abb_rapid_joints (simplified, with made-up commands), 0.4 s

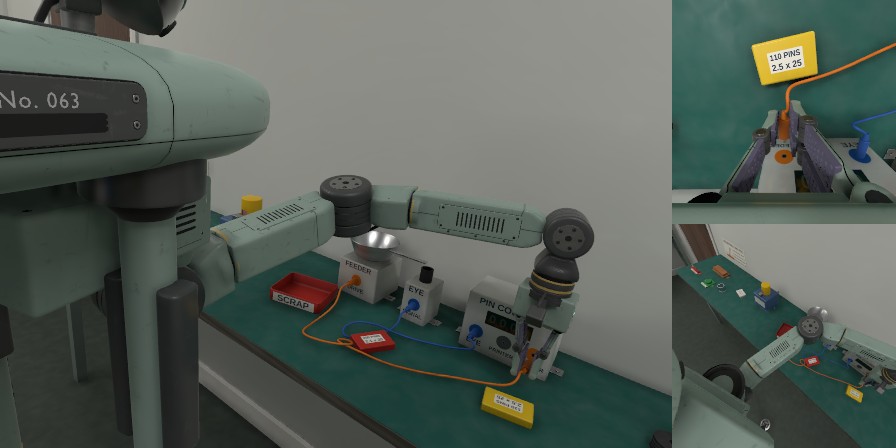R joints 19 103 91 73 77 93 103, 560 -509 56, 0 0 -100, 28 96 0, 12. Torso joints 575. Base. Camera -141 -387 472, 89 33 -31, 38 -92 11
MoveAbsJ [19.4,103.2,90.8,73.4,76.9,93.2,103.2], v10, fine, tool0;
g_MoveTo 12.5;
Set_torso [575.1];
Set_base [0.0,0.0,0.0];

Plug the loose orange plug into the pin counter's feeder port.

MoveAbsJ [19.3,103.2,91.0,72.9,77.2,93.1,103.6], v20, fine, tool0;
g_MoveTo 0.5;
Set_base [0.1,-0.1,0.0];
